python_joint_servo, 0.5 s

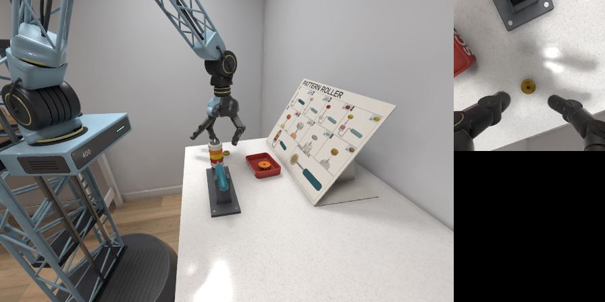R joints 18 32 41 120 -33 40 -119, 588 148 69, -1 0 -100, -96 27 1, 52, tips 0 -39 175, 30 125 157, 0 37 178, -30 125 157. Torso joints 545. Base. Camera 649 -580 404, -7 88 -47, 100 5 -6
arm.servo_j([0.316, 0.564, 0.718, 2.098, -0.578, 0.690, -2.076])
arm.gripper.move(0.052)
arm.move_thumb(0.000, -0.039, 0.175)
arm.move_index(0.030, 0.125, 0.157)
arm.move_middle(0.000, 0.037, 0.178)
arm.move_ring(-0.030, 0.125, 0.157)
torso.move(0.545)
base.move(0.000, 0.000, 0.000)

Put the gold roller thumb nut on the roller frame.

arm.servo_j([0.296, 0.584, 0.691, 2.104, -0.606, 0.660, -2.054])
arm.gripper.move(0.046)
arm.move_thumb(0.000, -0.035, 0.175)
arm.move_index(0.030, 0.124, 0.158)
arm.move_middle(0.000, 0.032, 0.178)
